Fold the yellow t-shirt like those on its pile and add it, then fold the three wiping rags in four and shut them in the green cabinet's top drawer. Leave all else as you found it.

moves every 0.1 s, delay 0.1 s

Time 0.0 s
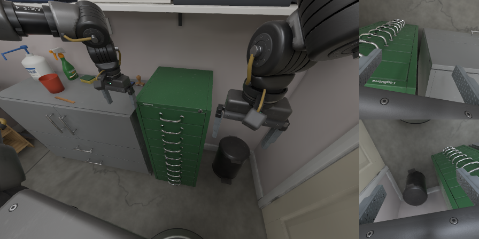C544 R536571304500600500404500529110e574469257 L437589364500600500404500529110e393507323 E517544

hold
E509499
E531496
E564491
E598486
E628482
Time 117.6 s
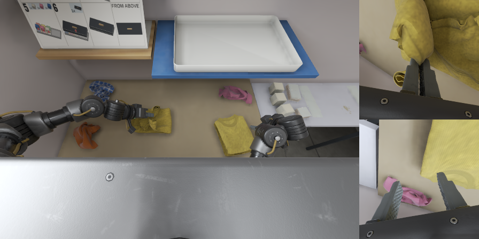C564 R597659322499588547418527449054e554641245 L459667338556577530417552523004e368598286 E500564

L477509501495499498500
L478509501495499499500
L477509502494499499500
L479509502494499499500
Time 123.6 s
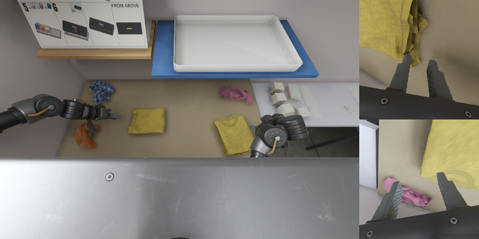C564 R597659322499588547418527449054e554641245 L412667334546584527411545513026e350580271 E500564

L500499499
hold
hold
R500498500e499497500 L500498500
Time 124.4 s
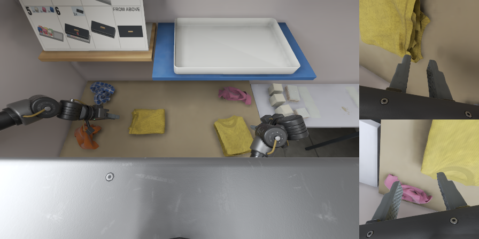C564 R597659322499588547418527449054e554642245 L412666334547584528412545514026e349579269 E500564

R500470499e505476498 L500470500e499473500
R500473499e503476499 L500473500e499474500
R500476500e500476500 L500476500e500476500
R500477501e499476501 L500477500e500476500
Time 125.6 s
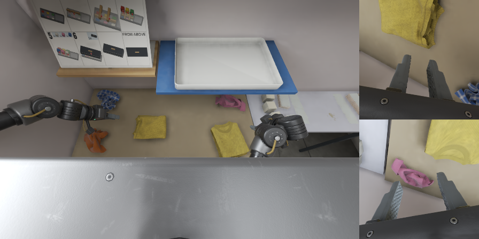C564 R597659322499588547418527449054e554641245 L412666334547584528412545514026e349578269 E500564

hold
L511510501502499504500
R500500500 L522520503503497508500
L531528503504496511500
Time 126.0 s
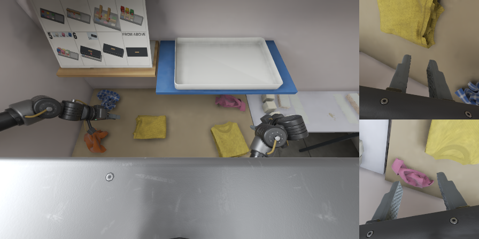C564 R597659323499588547418527449054e554641245 L414668335544585529410542514026e349579270 E500564

L531528504505495512500
L532528503505496512500
L531527504505496511500
L529527504504496511500
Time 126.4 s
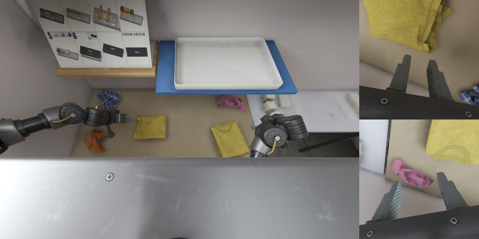C564 R597659322499588547418527449054e554641245 L427680336528589537404526510026e359593277 E500564

L528526503504496511500
L519517502503497508500
L509508501
hold
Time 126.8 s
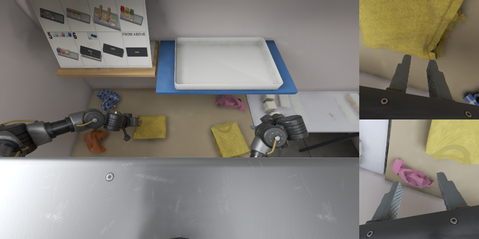C564 R597659322499588547418527449054e553641245 L434687337517589541401515507026e367602280 E500564

hold
hold
hold
hold
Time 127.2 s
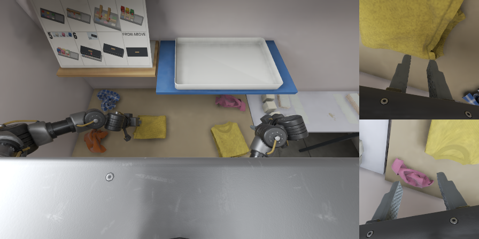C564 R597659322499588547418527449054e554641245 L434687337517589541401516507026e368602280 E500564

L501500500e501507492
Le504516482
Le506523474
Le509525473
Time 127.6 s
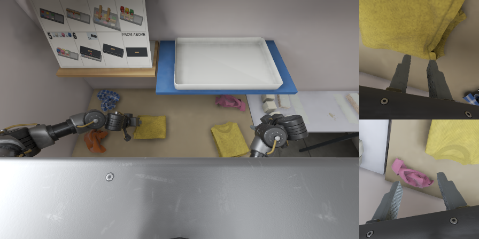C564 R597659322499588547418527449054e554641245 L434687337517589541401516507026e368604277 E500564

Le511526472
Le514526472
Le517527472
Le520527472
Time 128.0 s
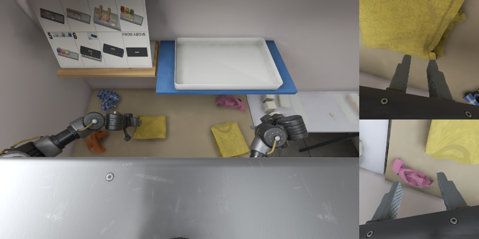C564 R597659322499588547418527449054e554641245 L434687337517589541402516507026e374616265 E500564

L500499500e523527473
Le527526474
Le531526475
Le534525476
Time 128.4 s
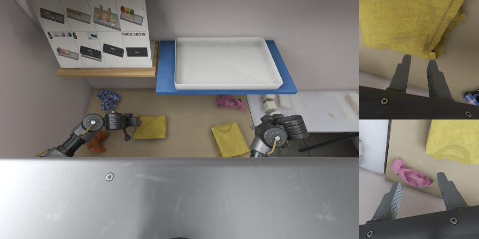C564 R597659322499588547418527449054e554641245 L434687337517589541402516507026e381624258 E500564

Le538524477
Le541522480
Le544521482
Le546519485
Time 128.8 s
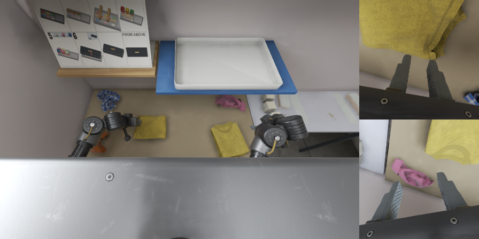C564 R597659322499588547418527449054e554641245 L434687337517589541402516507026e399635248 E500564

L500500501e548517487
Le549513490
Le545510493
hold
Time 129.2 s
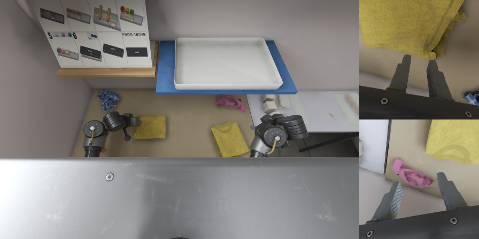C564 R597659322499588547418527449054e553641245 L434687337518589541402516507026e417640244 E500564

hold
L499500500
hold
hold
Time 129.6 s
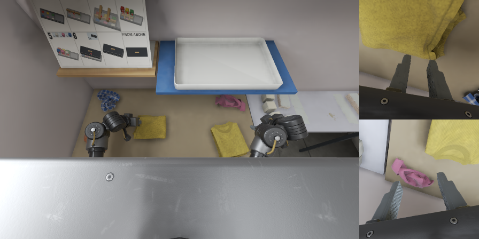C564 R597659322499588547418527449054e554641245 L434687337517589541401516507026e419640244 E500564

hold
hold
R499501501500501500500
R498502503499502500500
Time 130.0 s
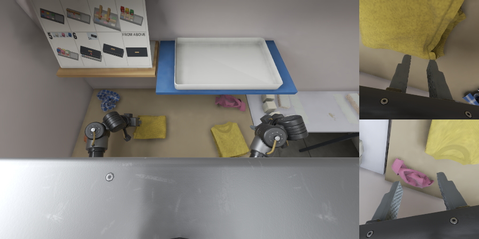C564 R597659323499588547418527449054e553641245 L434687337517589541401516507026e419640244 E500564

R496503506498504500500
R495503508498505501500e505501497
R493505510498506501500e502501498
R490506512498506501500e502501498
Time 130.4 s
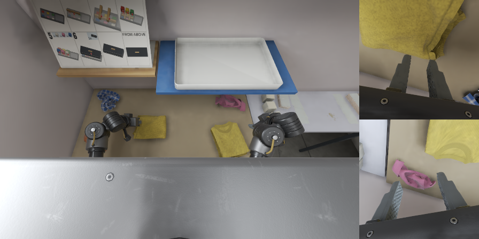C564 R595661325501589545416525453054e556641244 L434687337517589541401516507026e419640244 E500564

R487507514499507500500e506501495
R483508515499508501500e507500494
R479509516500508502500e506500494
R475510517501509502500e507500494
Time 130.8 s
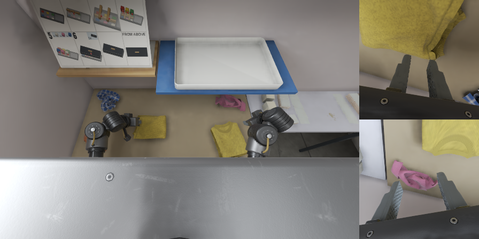C564 R590663330505590543411524460054e558641242 L434687337517589541401516507026e419640244 E500564

R470512516502509503500e506501493
R465514514502509505500e507500493
R460515512502508506500e505500493
R456517509502507508500
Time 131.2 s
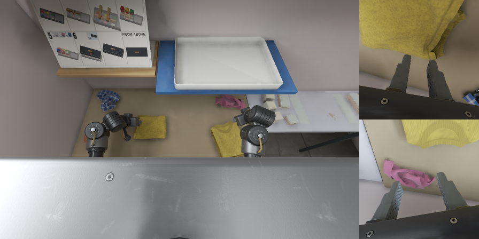C564 R577669337506590544406520472054e563641239 L434687337517589541401516507026e419640244 E500564

R452520503502507509500
R449521499502506510500e505500491
R449521494500506511500e508500491
R449521489499505512500e504499492
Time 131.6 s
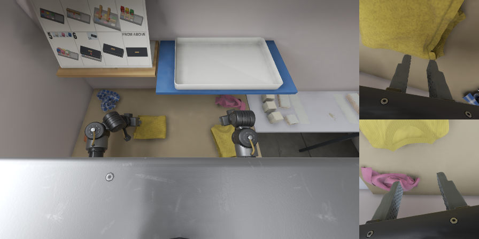C564 R561676337500589545403511480054e566641236 L434687337517589541401516507026e419640244 E500564

R451522484498505512500e503499491
R453522481497504512500e501499491
R458520479496504512500e501500492
R463517478496503511500e501500493
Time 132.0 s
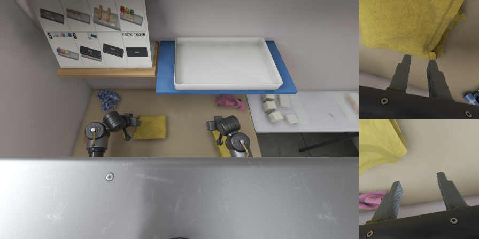C564 R541685330488590542401493487054e570641233 L434687337517589541401516507026e419640244 E500564

R469515478495503509500e501500493
R474513480495502507500e501499495
R480510484496502506500e501499496
R487507489e500500497
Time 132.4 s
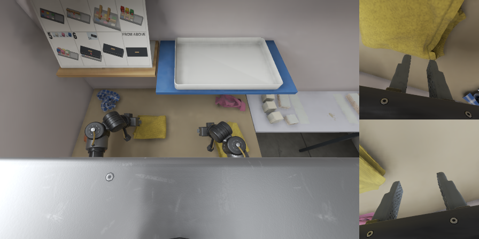C564 R532689323481591538402484491054e571641232 L434687337517589541401516507026e419640244 E500564

R493504494499500502500e499500498
R497502497499500501500e499500500
hold
hold
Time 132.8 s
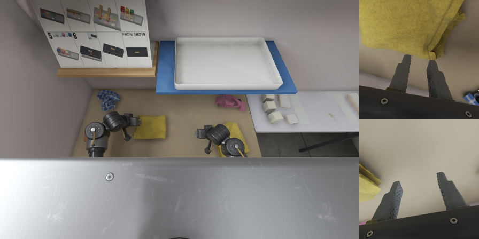C564 R529691321479591536402481492054e571641231 L434687337517589541401516507026e419640244 E500564

hold
hold
B500500507
B500500523
R499500501 L499500499 B500500543
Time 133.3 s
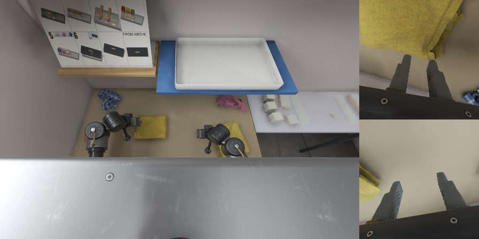C564 R529691321479591536402481492054e571641231 L434687337517589541401515507026e419640244 E500564

L498500499 B500500558
R498499501500499500500 B500500564
B500500563
B500500553
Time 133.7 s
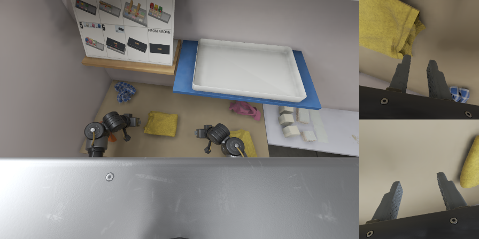C564 R529691321479591536402481491054e571641229 L434687337517589541401516507026e420640245 E500564

R501500499 B501500538
B501500518
hold
R501500500 L502500501
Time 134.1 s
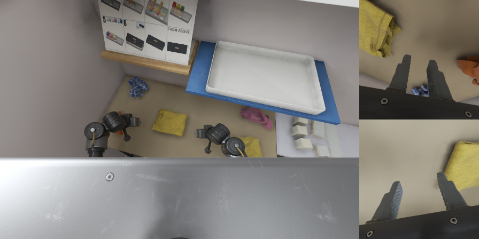C564 R529691321479591536402481491054e571641231 L434687337517589541401516507026e419640244 E500564

R501500500
hold
hold
hold
R489503509497503500493
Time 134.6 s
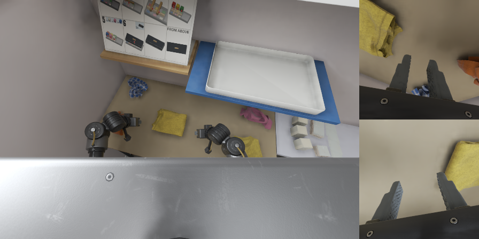C564 R529691321479591536402480491054e570641231 L434687337517589541401516507026e419640244 E500564

R477507518494506501500
R468509526492508501500
R468509526492508501500
R468508526492508501500
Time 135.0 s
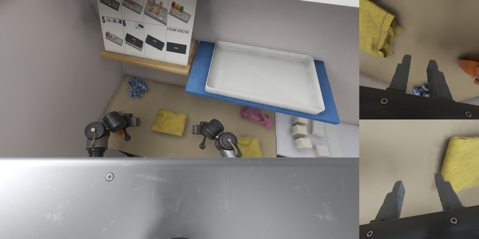C564 R521693328480593531402479500047e563641243 L434687337517589541401516507026e419640244 E500564

R468509524492508501500
R469509524492508501500
R470509523493508501500
R478510517495506500500
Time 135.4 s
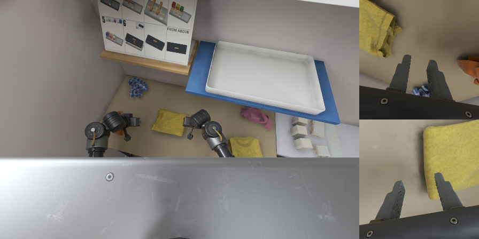C564 R509697337482596523403479512047e553639257 L434687337517589541401516507026e419640244 E500564

R487512509497503500500
R495514504498500500500
R496513502498500500500
R496513503498500500500
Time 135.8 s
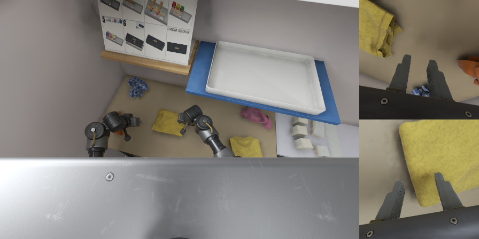C564 R504702341483597519404479517047e550637263 L434687337517589541401516507026e419640244 E500564

R496513503
R497513502499500500500
R498511500
R500510500
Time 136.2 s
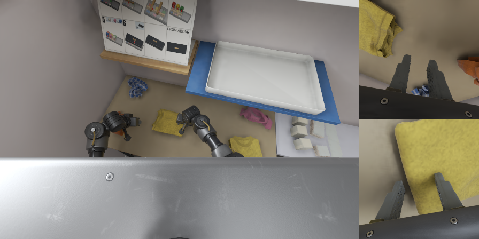C564 R503706341483597518404480517047e549637265 L434687337517589541401516507026e419640244 E500564

R501510500
R500510500
R500510500
hold
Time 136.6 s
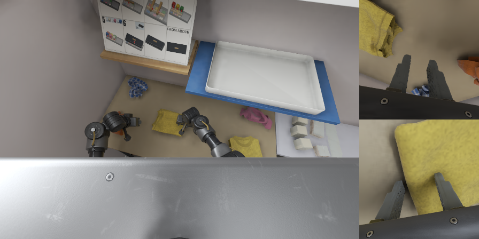C564 R503710342483597517404480518047e548636267 L434687337517589541401516507026e419640244 E500564

R500503500
hold
hold
hold
R500502500500500500497
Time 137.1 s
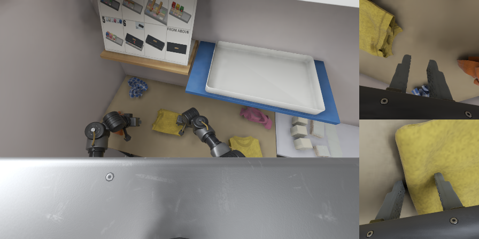C564 R503711342483597518404480518047e548636267 L434687337517589541401516507026e419640244 E500564

R499502500
hold
R498501500500500500497
hold
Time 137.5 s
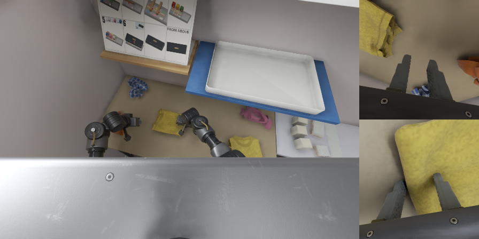C564 R502711342483597518404480518042e548636267 L434687337517589541401516507026e419640244 E500564

R497501500500500500497
hold
R498501500500500500497
hold
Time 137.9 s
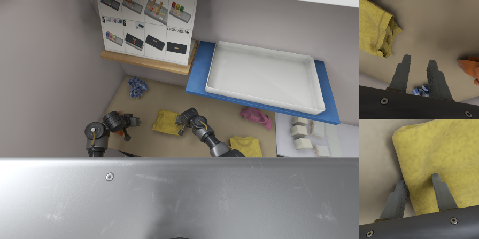C564 R502711342483597518404480518036e548636268 L434687337517589541401516507026e419640244 E500564

R498501501500500500497
hold
R498500501500500500497
hold
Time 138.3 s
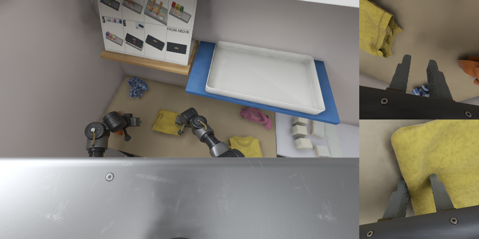C564 R501712342483597517404480518030e547636268 L434687337517589541401516507026e419640244 E500564

R499500501500500500497
R499501500
R499501500500500500497
R499501500
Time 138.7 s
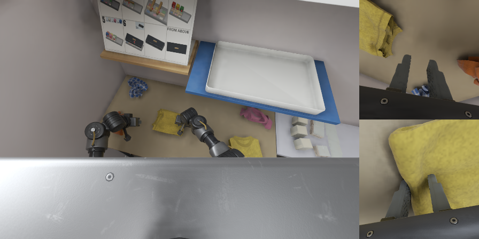C564 R501712342483597517404480518025e547635268 L434687337517589541401516507026e419640244 E500564

R499501501500500500497
R499501501
R499501501500500500497
R499501500
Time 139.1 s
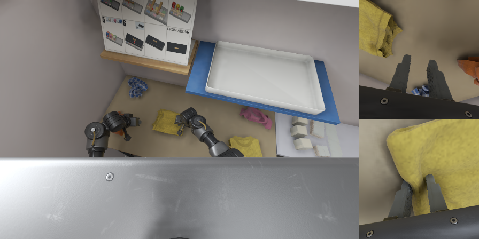C564 R500712342483597518404480518020e547635268 L434687337517589541401516507026e419640244 E500564

R499501500500500500497
R498501500
R499501501500500500497
R499501501
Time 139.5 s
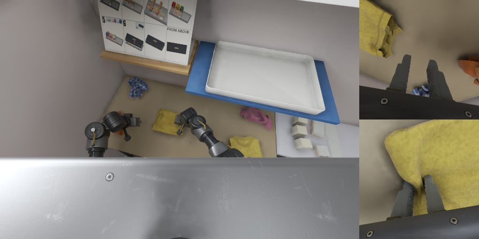C564 R500711342483597518404480518015e546635269 L434687337517589541401516507026e419640244 E500564

R499502501500500500497
hold
R500502500500500500497e504499505
R500502500e504499504
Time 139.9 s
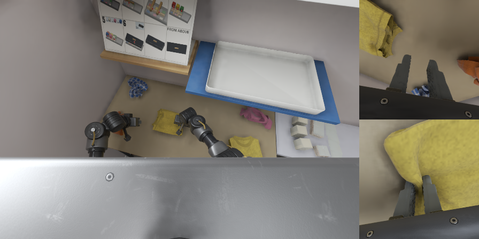C564 R499711343483597518404480518012e546635269 L434687337517589541401516507026e419640244 E500564

Re503500503
hold
hold
hold
hold
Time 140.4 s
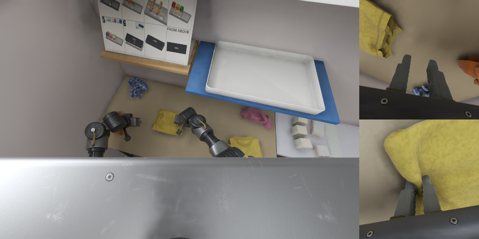C564 R499711343483597518404479518011e547635270 L434687337517589541401516507026e419640244 E500564

R500502500500500499494
R500502500500500499494
R500502500500500500494
R501502499499500500500
hold
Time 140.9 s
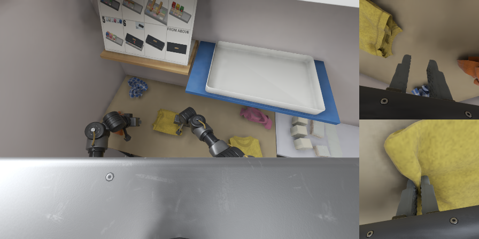C564 R499711343483597518404479517008e547635270 L434687337517589541401516507026e419640244 E500564

hold
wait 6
R502499498
R502495498499499498500
R503492498
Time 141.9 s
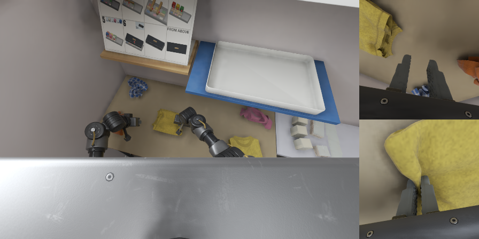C564 R499711343483597518404480517007e547635269 L434687337517589541401516507026e419640244 E500564

R502490498499499497500
R502489498
R502488498500499498500
R504487497501498497500
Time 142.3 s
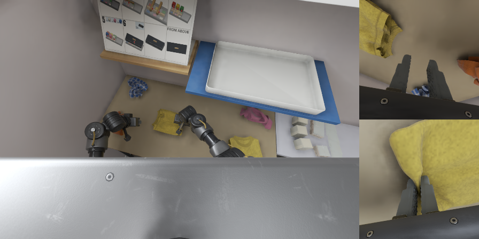C564 R500707342486598516403483517007e548635268 L434687337517589541401516507026e419640244 E500564

R506485495502496496500
R507484493502496496500
R508484493502496496500
R507483493503495495500
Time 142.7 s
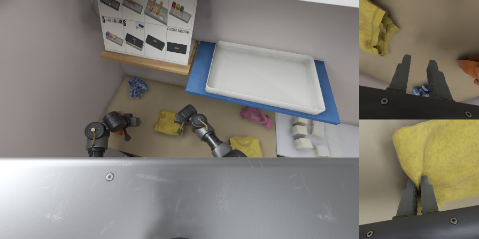C564 R502701340489598518402487512007e551637266 L434687337517589541401516507026e419640244 E500564

R508484493503495495500
R508483493503495495500
R508484492502495496500
R509484492503493495500
